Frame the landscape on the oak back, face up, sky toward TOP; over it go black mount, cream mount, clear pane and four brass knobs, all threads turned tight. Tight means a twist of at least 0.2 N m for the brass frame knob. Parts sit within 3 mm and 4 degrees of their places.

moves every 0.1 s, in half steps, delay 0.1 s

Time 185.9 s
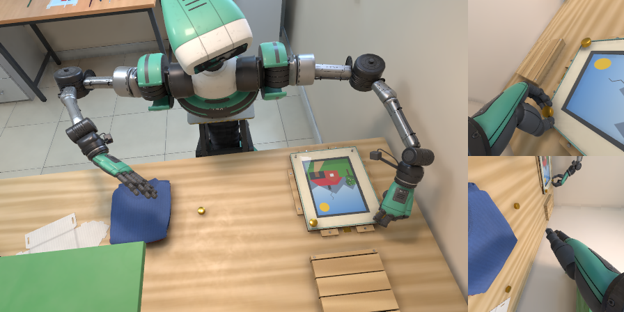C555 R407682344492564424599499489030t555604574i527644597m505653602r482645597l460623585e346665451 L602719341500600500537499593022t514473624i524437626m505436625r490457556l478458551e602664443

L498498499500410498500i499493499m500495500r500503503l500502504
L498498499500410500500t501501500m501496500r500502506l500501503
L500498500498408499500i500499500m501498500r500501504l501501505
L502498500500404498500l501501504
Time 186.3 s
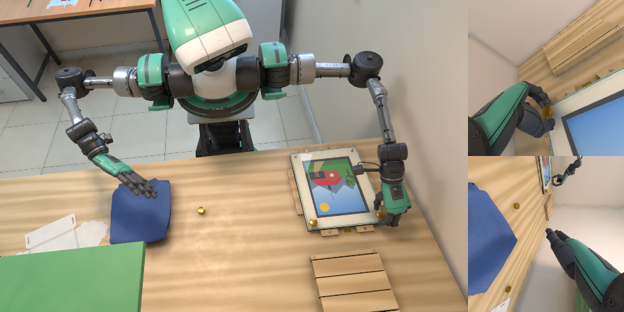C555 R407682343492564424599499489030t555604574i527644597m505653602r482645597l460623585e346665451 L602719341500600500474500596030t515476624i523430625m506431625r490460560l478460554e603665449

L501498498500396498500r500499504l501501504e497478445
L501498498500390498500i500501500
L501496498500388498500r500500502l500500502e482464408
L502500500501388498500r500500502
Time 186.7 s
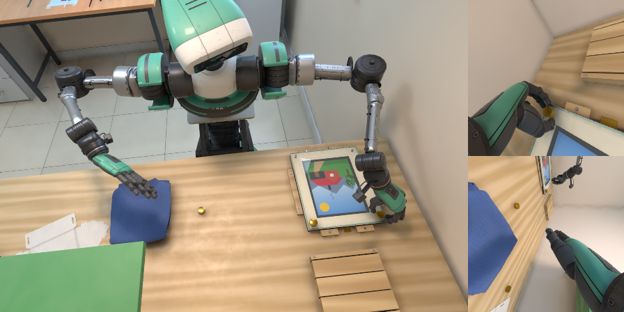C555 R407682343492564424599499489030t555604574i527644597m505653602r482645597l460623585e346664452 L602718340500600499421500561029t515475624i524431625m506431625r490459564l479461559e602662440

L504498499501386498500r500501501
L500500500501386498500e454484396
L500502502502388500500
L499500502500402500500
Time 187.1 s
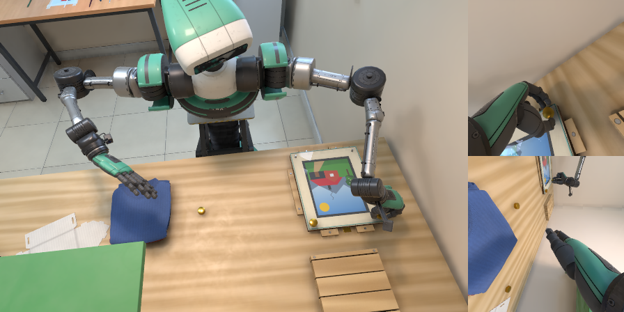C555 R407682343492564424599499489030t555604574i527644597m505653602r482645597l460623585e346665451 L603719340501600499403500475029t515475624i524431625m506431625r490460566l479461560e594657420

L499502502500442500500
L498500500502480500500
hold
hold
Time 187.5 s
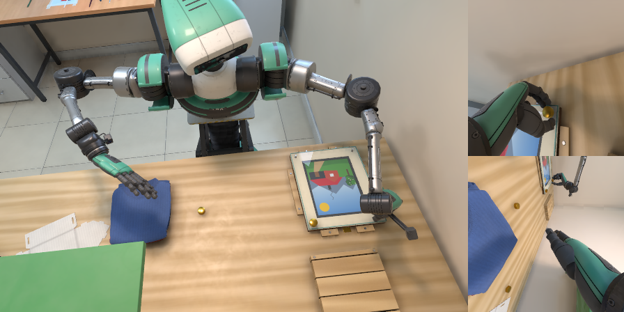C555 R407682343492564424599499489030t555604574i527644597m505653602r482645597l460623585e346665451 L603719340500600500419500442029t515475624i524431625m506431625r490460566l479461560e588658410

Lt500498500i500504500m500503500
Lt500497500i500505500m500504500
L500500500500502500500i500505500m500504500
Lt500497500i500505500m500505500
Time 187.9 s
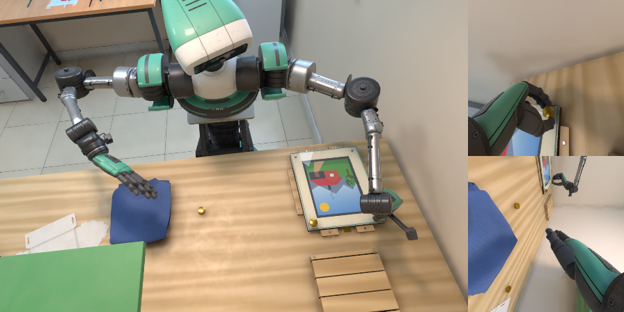C555 R407682343492564424599499489030t555604574i527644597m505653602r482645597l460623585e346665451 L603719340500600500418500442024t515473624i524435625m506434625r490460566l479461560e588658410

L500500502500502500500t500497500i500505500m500504500
L500500502500510500500t500502500i500505500m500505500
L500500500500544500500t500497499i500502499m500501499e520490532
L500500500500582502500t501487497i499505498m500504498r500500498l500500498
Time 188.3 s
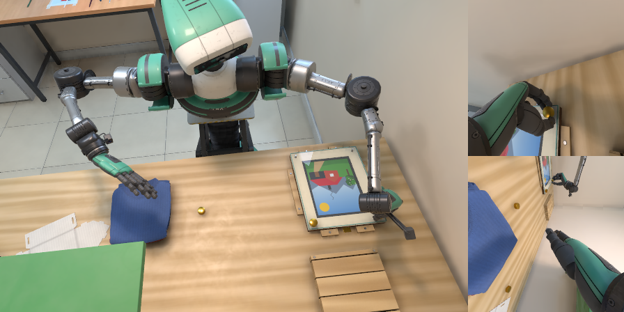C555 R407682343492564424599499489030t555604574i527644597m505653602r482645597l460623585e346665451 L603719340501600500415501448020t516473624i524438626m506438625r490460566l479461560e588658410

L498500500500604502500t501478493i498509496m499507496r500500497l501500497
L498500500500610502500t501480494
L499500502500610502500t501479493i498510496m499509496r500500497l501499497e538514598
L499500502500610502500t500481494r500500497
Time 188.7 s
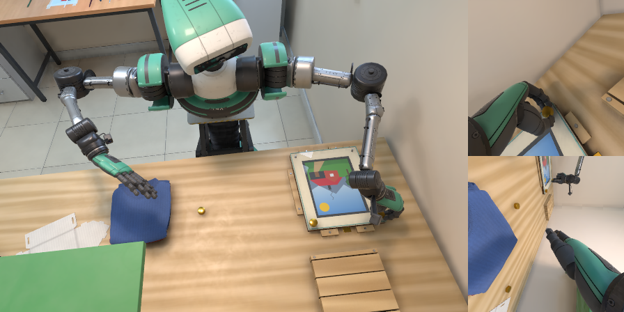C555 R407682343492564424599499489030t555604574i527644597m505653602r482645597l460623585e346665451 L602719340500600500402500520017t516470624i523438625m506438624r490460563l479461557e597658426

L499500502500612502500l500500498
L499502502500612502500i499511497r500500497l500500498
L501502504500604500500
L501502504499598502500r500499497l500499498
